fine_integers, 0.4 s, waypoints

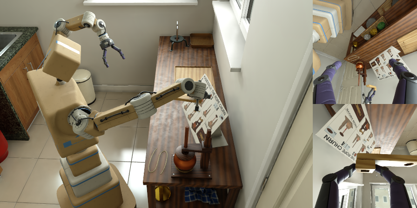R 621 -350 380, 49 49 -72, -71 71 0, 35, tips 0 -26 145, 0 26 146. L 403 218 386, 13 -52 -85, 97 24 0, 115, tips 0 66 146, 0 -65 146. Base. Camera -124 -1161 1273, 39 65 -65, 85 -53 -3
62149,-35035,38011,-9221,22246,3749,3520,0,-2556,14544,0,2623,14630,40339,21752,38607,16444,20928,-4715,11482,0,6627,14623,0,-6514,14626,0,0,0

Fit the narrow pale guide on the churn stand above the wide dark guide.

62189,-35062,37991,-9219,22250,3754,2051,0,-932,14042,0,209,13826,40383,21725,38594,16447,20932,-4722,11498,0,6613,14625,0,-6532,14607,-4427,-9784,621
